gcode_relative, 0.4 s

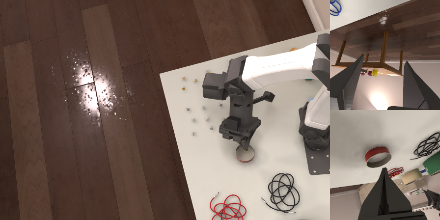R 250 -283 846, 12 63 -77, -86 46 23, 0. L 317 328 931, 59 -30 -75, 46 89 1, 75. Camera 300 287 2205, 11 -45 -88, -99 4 -14

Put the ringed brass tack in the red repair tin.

T1 G91 G1 X20.7 Y4.2 Z-19.4 A2.2 B6.9 C3.1 S0.0
